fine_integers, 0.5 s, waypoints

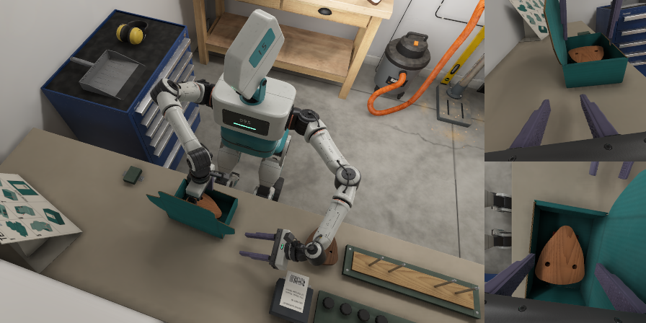R 512 -39 107, 10 -1 -100, 99 -3 10, 119. L 593 164 44, 5 -88 -47, -100 -5 -1, 60. Base. Camera 908 228 1151, -50 -15 -85, -33 94 3
51242,-3935,10695,22031,21348,1013,11932,59278,16395,4450,16013,-15407,9741,5983,0,0,0

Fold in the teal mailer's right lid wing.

51196,-3838,22428,22032,21351,1014,11932,59240,16398,16200,16015,-15408,9742,5983,-6,3,-1
